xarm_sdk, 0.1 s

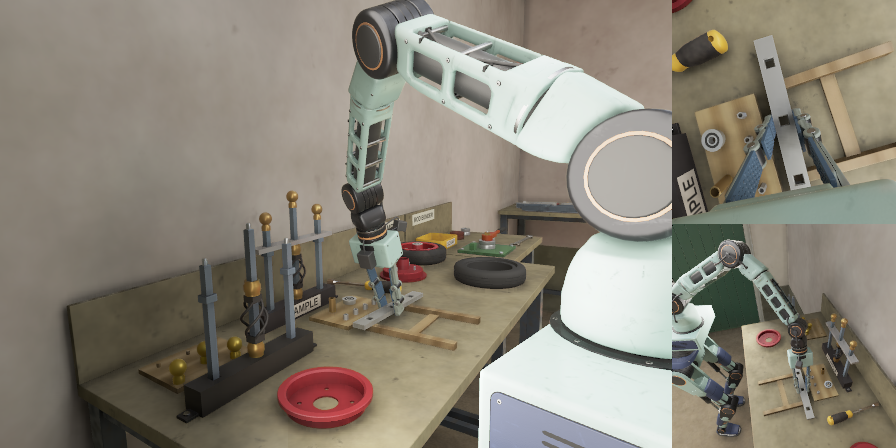R 568 -276 32, 5 -34 -94, -99 -16 1, 29. Base. Camera -63 459 369, 73 -67 -15, -68 -74 -3
arm.set_servo_cartesian([568.1, -275.9, 31.5, 179.5, -20.3, -80.9])
arm.set_gripper_position(181)
base.move(0.0, 0.0, 0.0)

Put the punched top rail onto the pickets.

arm.set_servo_cartesian([568.0, -275.9, 40.5, 179.5, -20.3, -80.9])
arm.set_gripper_position(0)
base.move(0.1, 0.0, 0.0)
